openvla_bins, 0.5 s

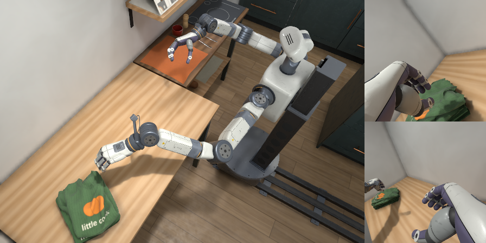R -10 -289 1167, -16 99 1, -98 -15 -12, 57, tips 15 10 125, 21 82 125, 4 83 125, -12 83 122, -28 85 109. L -303 158 987, -48 63 61, 79 0 61, 16, tips 15 -32 125, 21 -62 126, 4 -62 125, -13 -63 121, -28 -65 109. Base. Camera 1917, 7 -56 -83

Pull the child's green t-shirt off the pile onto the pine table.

128 128 128 128 128 128 153 128 128 128 128 128 128 128 128 128 128 128 128 128 128 128 122 133 133 130 130 127 89 128 135 128 128 121 128 128 121 128 128 121 128 129 122 128 128 128 128
